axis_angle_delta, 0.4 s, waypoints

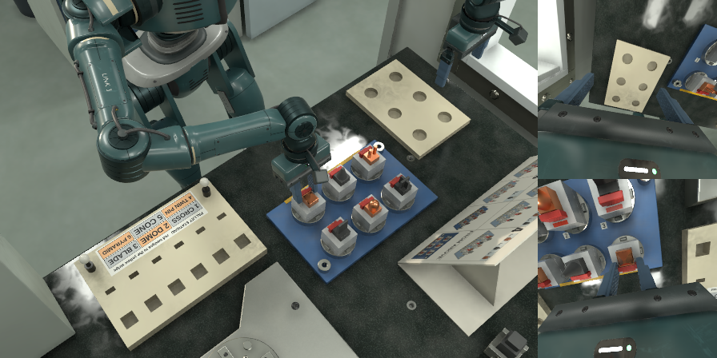R 500 -107 83, 17 -3 -99, -13 -99 1, 31. L 562 302 184, 0 0 -100, -8 -100 0, 110. Base. Camera 887 -568 1085, -39 36 -85, 71 71 -2

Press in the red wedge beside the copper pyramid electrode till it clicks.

right position: 0.0 0.0 0.5; rotation: 0.37 -0.92 -0.11 0.2; gripper: 0.1
left position: 0.0 0.0 0.0; rotation: 0.56 0.15 -0.81 0.1
base: 0.0 0.0 0.0
